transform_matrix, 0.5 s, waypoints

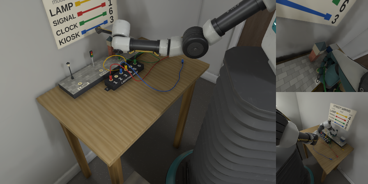R 590 -361 53, 14 1 -99, 3 -100 0, 0, tips 18 34 106, 20 52 108, 7 43 74, -10 41 65, -21 39 59. Base. Camera 362 514 633, 11 -72 -69, -99 -14 -1
matrix: 0.990 0.032 0.138 0.590 0.032 -0.999 0.005 -0.361 0.138 -0.001 -0.990 0.053; gripper: 0.000; thumb: 0.018 0.034 0.106; index: 0.020 0.052 0.108; middle: 0.007 0.043 0.074; ring: -0.010 0.041 0.065; little: -0.021 0.039 0.059
base: 0.000 0.000 0.000

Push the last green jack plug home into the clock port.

matrix: 0.990 0.033 0.137 0.587 0.032 -0.999 0.006 -0.359 0.137 -0.001 -0.991 0.043; thumb: 0.022 0.064 0.085; index: 0.026 0.027 0.085; middle: 0.007 0.043 0.069; ring: -0.010 0.041 0.060; little: -0.021 0.040 0.055
